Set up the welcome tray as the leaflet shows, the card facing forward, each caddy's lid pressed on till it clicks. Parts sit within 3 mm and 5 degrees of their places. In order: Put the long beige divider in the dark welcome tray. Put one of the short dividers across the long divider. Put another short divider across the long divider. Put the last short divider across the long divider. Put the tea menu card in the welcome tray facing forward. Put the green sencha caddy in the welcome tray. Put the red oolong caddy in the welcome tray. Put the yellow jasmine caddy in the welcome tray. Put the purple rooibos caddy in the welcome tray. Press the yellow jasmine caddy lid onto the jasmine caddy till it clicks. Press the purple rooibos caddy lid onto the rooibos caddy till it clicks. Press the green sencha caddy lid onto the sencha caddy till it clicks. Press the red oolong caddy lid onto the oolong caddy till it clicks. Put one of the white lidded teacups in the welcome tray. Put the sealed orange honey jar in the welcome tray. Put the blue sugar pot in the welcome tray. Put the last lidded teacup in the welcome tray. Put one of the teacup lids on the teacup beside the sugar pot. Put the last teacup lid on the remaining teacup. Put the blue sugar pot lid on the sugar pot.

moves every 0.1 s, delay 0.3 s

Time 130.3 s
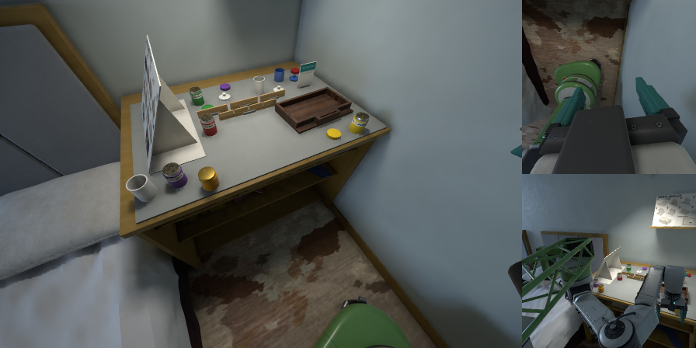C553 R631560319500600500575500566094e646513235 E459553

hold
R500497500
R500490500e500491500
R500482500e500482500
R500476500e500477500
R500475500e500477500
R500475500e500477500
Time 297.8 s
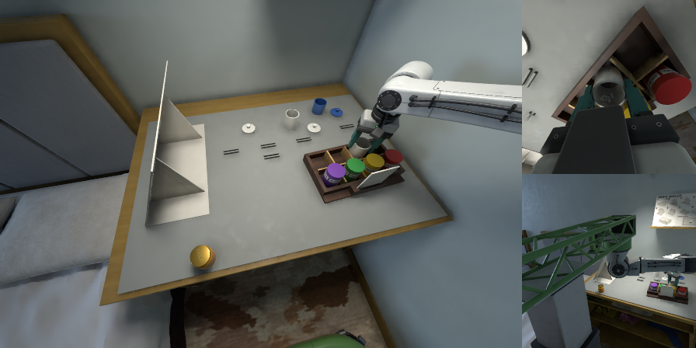C558 R585618355500600500594500465055e622533282 E488558

hold
hold
hold
hold
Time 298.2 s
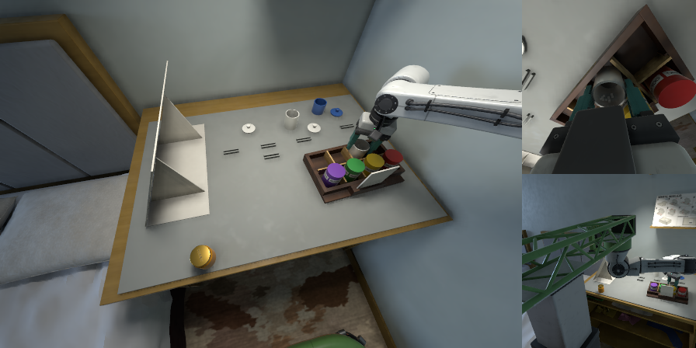C558 R585620355500600500594500465061e622534282 E488558

R500499499500500500479
hold
hold
hold
hold
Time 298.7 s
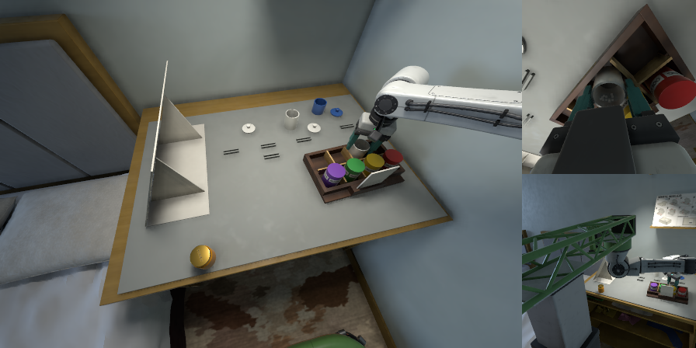C558 R585620355500600500594500465056e622535282 E488558

hold
R500498500
R500497500
R501497500
R502499499
R501501499
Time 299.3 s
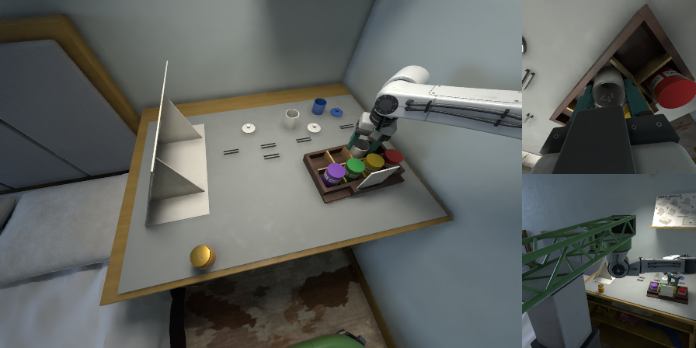C558 R585620355500600500594500465055e622534282 E488558

R500502499500500500510
R500501500500500500508
hold
R500500500
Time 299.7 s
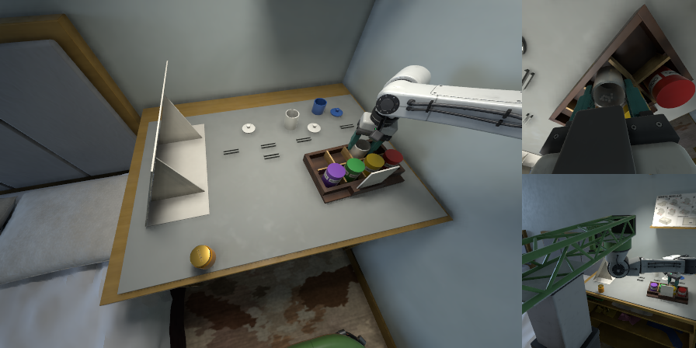C558 R586620355500600500594500465055e622534281 E488558

hold
hold
hold
hold
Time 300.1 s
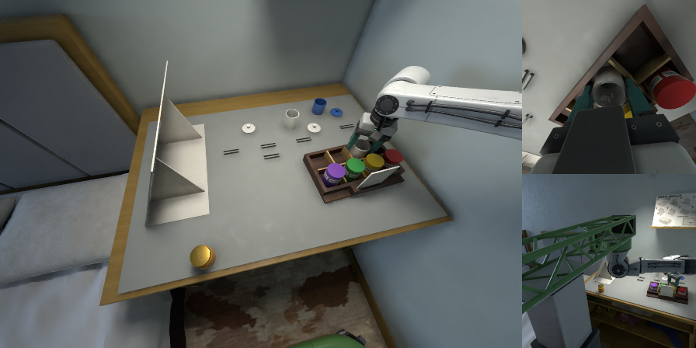C558 R586620355500600500594500465065e622535281 E488558

hold
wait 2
R500484499
R497469498e504479497
R486464490500499500500
